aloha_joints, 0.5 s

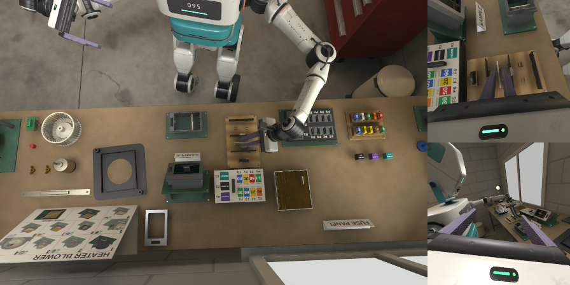R joints 13 55 37 111 -36 90 -16, 320 -276 341, 14 99 -7, 93 -16 -33, 128. L joints 75 58 -73 76 -68 75 -63, 553 285 34, 13 -55 -82, -97 -23 0, 18. Torso joints 296. Base. Camera 805 209 1095, -21 -5 -98, -20 98 0
[1.313, 1.012, -1.282, 1.323, -1.186, 1.311, -1.108, 0.14, 0.220, 0.966, 0.648, 1.929, -0.626, 1.578, -0.284, 1.00, 0.296, 0.000, 0.000, 0.000]

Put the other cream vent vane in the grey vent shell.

[1.312, 1.012, -1.282, 1.322, -1.186, 1.311, -1.108, 0.00, 0.220, 0.966, 0.648, 1.929, -0.626, 1.578, -0.284, 1.00, 0.296, 0.000, 0.000, 0.000]
